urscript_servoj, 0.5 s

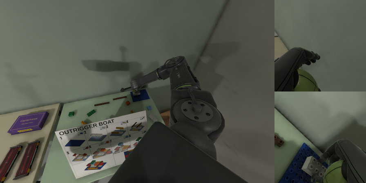R joints 78 65 -118 85 -144 52 -93, 471 -518 55, -13 -20 -97, 82 -58 1, 15, tips 15 25 124, 15 66 125, 6 45 63, -10 43 56, -22 42 51. L joints 60 27 -10 108 47 -86 87, 575 163 556, 41 -84 -37, -89 -45 4, 96, tips 15 12 123, 21 -106 124, 4 -106 125, -13 -107 122, -28 -104 102. Torso joints 459. Base. Head -50 46. Camera 75 -63 689, 45 -53 -72, -76 -65 0
servoj([1.3548, 1.1347, -2.0584, 1.4898, -2.5172, 0.9089, -1.6230]) # right
rq_move(214) # right
set_thumb([0.015, 0.025, 0.124]) # right
set_index([0.015, 0.066, 0.125]) # right
set_middle([0.006, 0.045, 0.063]) # right
set_ring([-0.010, 0.043, 0.056]) # right
set_little([-0.022, 0.042, 0.051]) # right
servoj([1.0537, 0.4765, -0.1716, 1.8930, 0.8234, -1.4985, 1.5099]) # left
rq_move(0) # left
set_thumb([0.015, 0.012, 0.123]) # left
set_index([0.021, -0.106, 0.124]) # left
set_middle([0.004, -0.106, 0.125]) # left
set_ring([-0.013, -0.107, 0.122]) # left
set_little([-0.028, -0.104, 0.102]) # left
set_torso([0.459])
set_base([0.000, 0.000, 0.0000])
set_head([-0.8698, 0.8006])

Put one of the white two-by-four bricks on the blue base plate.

servoj([1.2943, 1.0930, -2.0572, 1.4220, -2.5424, 0.8565, -1.5761]) # right
rq_move(255) # right
set_thumb([0.016, 0.042, 0.120]) # right
set_index([0.017, 0.051, 0.121]) # right
set_middle([0.006, 0.044, 0.063]) # right
set_ring([-0.010, 0.042, 0.056]) # right
set_little([-0.021, 0.041, 0.051]) # right
set_base([0.000, 0.000, 0.0001])
